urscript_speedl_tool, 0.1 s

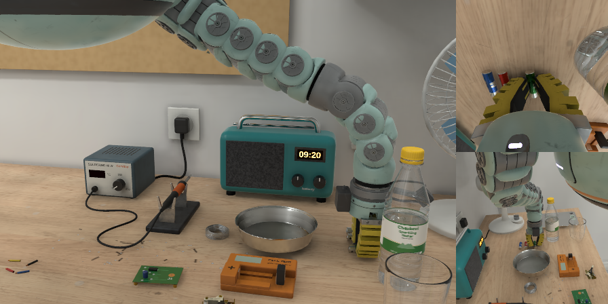R 240 377 743, 0 100 8, -7 8 -99, 11. Camera 393, 0 27 96, 100 0 0

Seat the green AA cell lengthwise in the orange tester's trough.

speedl(in_tool([0.000, -0.003, -0.050, 0.00, 0.00, 0.00]), a=5)
rq_move(227)
